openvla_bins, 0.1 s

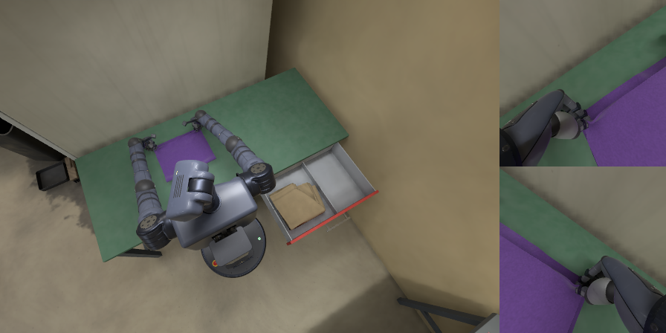R -357 -247 1541, -2 59 81, -52 -69 49, 0, tips 17 45 124, 22 55 127, 3 49 125, -12 47 122, -27 49 109. L -615 -119 1484, 24 47 85, 38 75 -53, 0, tips 13 -44 124, 22 -53 126, 5 -51 127, -12 -47 122, -27 -49 110. Base. Camera 2183, 1 -38 -92

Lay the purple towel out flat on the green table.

128 127 129 128 128 128 0 128 128 128 128 128 128 128 128 128 128 128 128 128 128 128 127 127 129 128 128 128 0 128 128 128 128 128 128 128 128 128 128 128 128 128 128 128 128 128 128
